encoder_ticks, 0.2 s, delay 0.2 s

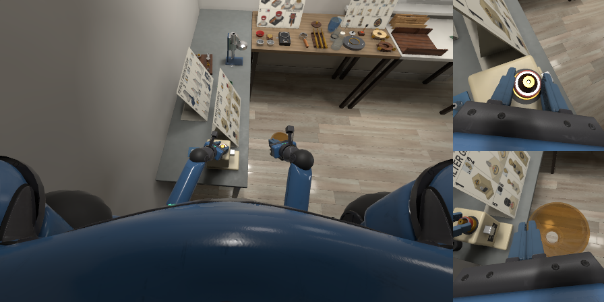R joints 9 -20 130 19 -69 155, 451 -209 310, 68 19 -71, 27 -96 0, 4. L joints -20 -10 103 14 -49 159, 481 23 203, 57 -41 -71, -58 -81 0, 44. Torso joints 845. Base. Camera 91 0 988, 42 0 -91, 1 -100 0
2156,1819,3524,2263,1268,3808,4,1818,1931,3215,2212,1488,3862,44,845,0,0,2048

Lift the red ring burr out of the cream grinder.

2156,1819,3525,2263,1268,3808,4,1818,1930,3244,2206,1462,3871,37,845,0,0,2048
